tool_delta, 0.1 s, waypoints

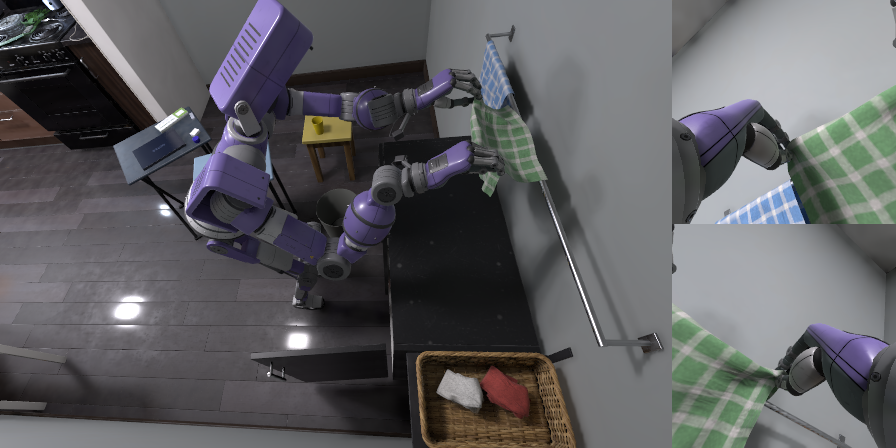R 249 537 445, 93 35 -4, 35 -94 -2, 0, tips 15 37 124, 21 51 125, 4 52 125, -12 54 121. L 258 539 660, 93 36 -4, -36 93 2, 0, tips 15 -40 123, 21 -54 125, 4 -54 125, -13 -55 121. Base. Camera 1750, -13 84 52, 99 15 0

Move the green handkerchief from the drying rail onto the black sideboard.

R514480487503500500501t502515494i498491496m501497498r500500500 L486520487502500500500t502486495i499509497m500504498r500500501 B500500500
